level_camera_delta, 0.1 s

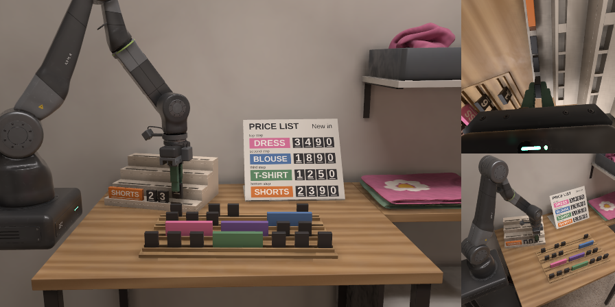R -154 354 1248, 1 100 0, 29 0 96, 11. Base. Camera 1225, 0 20 98, 100 1 0

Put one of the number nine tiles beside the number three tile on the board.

R498509501500499500489 B500500500
